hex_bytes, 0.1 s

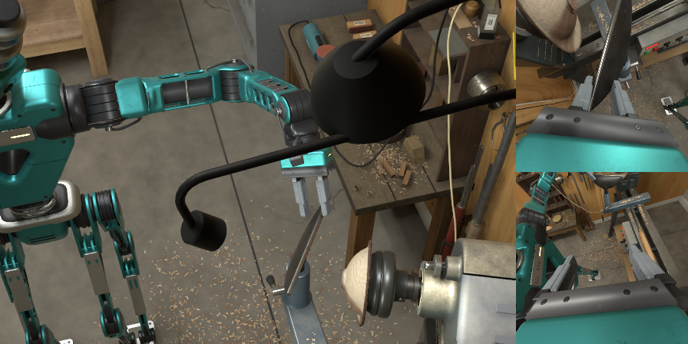R -590 965 760, 77 61 16, 18 4 -98, 94. L 83 1165 893, 17 81 -56, -91 35 23, 35. Camera 2279, -2 76 65, 100 3 0

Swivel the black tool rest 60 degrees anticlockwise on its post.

80080080080080080000080383E7E88617BD74DA67
